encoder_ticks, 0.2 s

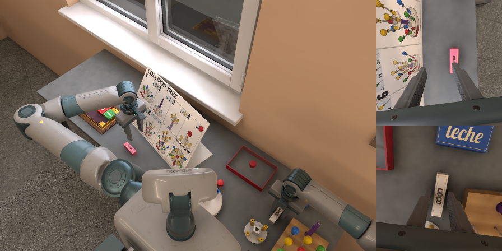R joints 76 39 -90 126 -105 89 -91, 465 -146 28, 0 0 -100, -4 -100 0, 34. L joints 113 101 -115 132 85 -91 -59, 333 519 98, 0 0 -100, -100 1 0, 55. Torso joints 653. Base. Camera -132 -170 1208, 47 39 -80, 65 -76 1
2907,2488,1025,3480,856,3064,1017,34,3336,3198,736,3545,3016,1013,1378,55,653,0,0,2048

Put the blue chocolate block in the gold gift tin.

2921,2489,1035,3485,875,3074,1024,34,3336,3198,737,3545,3016,1013,1377,55,653,0,0,2048
